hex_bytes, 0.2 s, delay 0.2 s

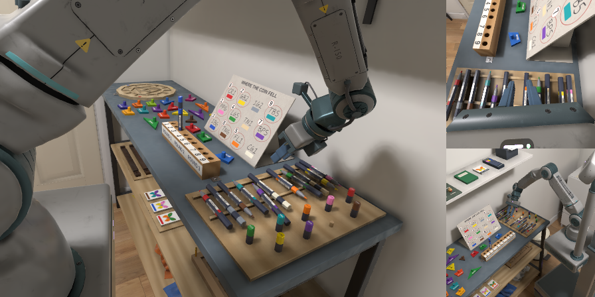R 159 300 606, -36 81 46, 78 -1 63, 24. Base. Camera 391, 3 43 90, 100 -7 0

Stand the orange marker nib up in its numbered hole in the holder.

7668188517C683A853C8F800800800
